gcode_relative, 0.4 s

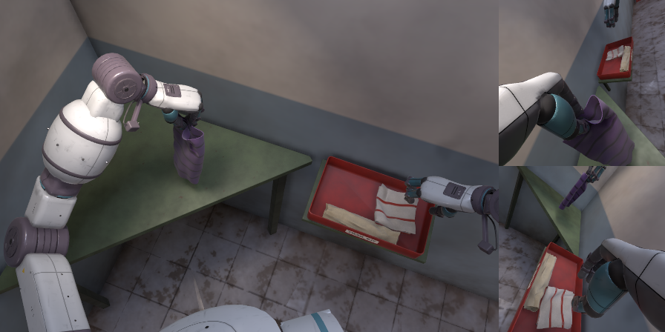R 381 -602 243, 15 -7 -99, 77 64 7, 40, tips 21 28 153, 30 88 155, 6 89 154. L 717 -59 337, 5 0 -100, -5 100 0, 0, tips 21 -46 154, 25 -65 155, 6 -61 154. Base. Camera 122 -72 1286, 42 -11 -90, -25 -97 0

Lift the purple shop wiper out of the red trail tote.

T2 G91 G1 X0.0 Y0.3 Z0.0 A0.3 B0.0 C0.0 S0.0
M100 (base) -0.1 -0.1 -11.2
